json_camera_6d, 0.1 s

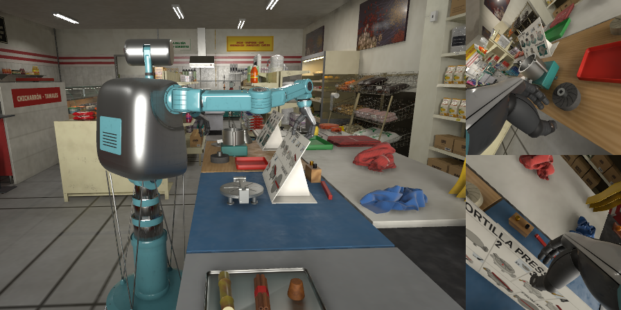R 307 -91 1488, -49 85 19, 87 48 12, 36, tips 15 21 124, 24 72 125, 7 72 125. L -175 -126 1927, 0 97 23, -48 21 -85, 35, tips 15 -22 124, 23 -72 126, 6 -72 125. Base. Camera 504, -1 -97 -23
{"right": {"position": [0.307, -0.091, 1.488], "rotation": [-0.010, -0.223, 0.975, 0.870, 0.478, 0.119], "gripper": 0.036, "thumb": [0.015, 0.021, 0.124], "index": [0.024, 0.072, 0.125], "middle": [0.007, 0.072, 0.125]}, "left": {"position": [-0.175, -0.126, 1.927], "rotation": [0.879, 0.108, -0.463, -0.476, 0.208, -0.855], "gripper": 0.035, "thumb": [0.015, -0.022, 0.124], "index": [0.023, -0.072, 0.126], "middle": [0.006, -0.072, 0.125]}, "base": [0.000, 0.000, 0.000]}

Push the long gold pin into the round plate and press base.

{"right": {"position": [0.296, -0.073, 1.492], "rotation": [-0.010, -0.225, 0.974, 0.870, 0.479, 0.120], "gripper": 0.036, "thumb": [0.015, 0.021, 0.124], "index": [0.024, 0.072, 0.125], "middle": [0.006, 0.072, 0.125]}, "left": {"position": [-0.175, -0.126, 1.927], "rotation": [0.879, 0.109, -0.463, -0.476, 0.208, -0.855], "gripper": 0.036, "thumb": [0.015, -0.022, 0.124], "index": [0.023, -0.072, 0.126], "middle": [0.006, -0.072, 0.125]}, "base": [0.000, 0.000, 0.000]}
